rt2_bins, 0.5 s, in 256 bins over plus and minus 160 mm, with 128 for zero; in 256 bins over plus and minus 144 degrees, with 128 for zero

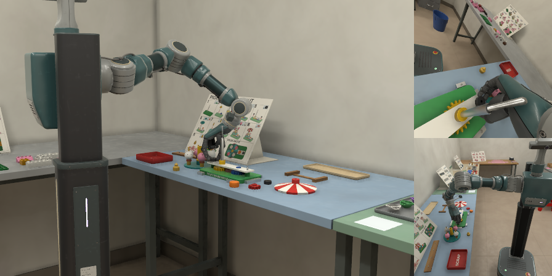R 157 -565 57, 0 -1 -100, 68 73 0, 19, tips 15 30 124, 24 64 126, 6 64 125, -10 40 64, -21 39 57. Base. Camera -1556 307 424, 89 -44 -15, -44 -90 0

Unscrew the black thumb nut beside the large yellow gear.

0 129 128 128 128 128 173 244 128 131 127 127 125 127 128 126 128 128 128 124 128 128 125 128 128 128
